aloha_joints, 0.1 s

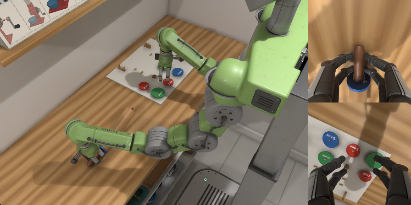R joints -8 -11 67 62 61 -157 -42, 501 -164 113, 4 -9 -99, -42 90 -10, 67, tips 19 -42 146, 18 41 146, -18 42 146, -18 -42 147. L joints 28 14 36 53 139 136 -77, 522 385 23, 1 -18 -98, 100 -1 1, 20, tips 19 16 146, 18 -20 145, -18 -19 146, -18 15 146. Torso joints 745. Base. Camera -80 832 1171, 36 -56 -74, -83 -55 1
[0.490, 0.241, 0.631, 0.925, 2.418, 2.382, -1.350, 0.16, 0.019, 0.016, 0.146, 0.018, -0.020, 0.145, -0.018, -0.019, 0.146, -0.018, 0.015, 0.146, -0.140, -0.192, 1.172, 1.075, 1.069, -2.735, -0.741, 0.53, 0.019, -0.042, 0.146, 0.018, 0.041, 0.146, -0.018, 0.042, 0.146, -0.018, -0.042, 0.147, 0.745, 0.000, 0.000, 0.000]

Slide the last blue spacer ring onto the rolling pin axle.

[0.489, 0.248, 0.613, 0.918, 2.430, 2.366, -1.339, 0.04, 0.018, -0.006, 0.134, 0.018, 0.014, 0.127, -0.019, 0.014, 0.130, -0.019, -0.013, 0.131, 0.021, -0.196, 1.172, 1.055, 1.070, -2.687, -0.731, 0.54, 0.019, -0.042, 0.146, 0.018, 0.042, 0.146, -0.018, 0.042, 0.146, -0.018, -0.042, 0.147, 0.745, 0.000, 0.000, 0.000]
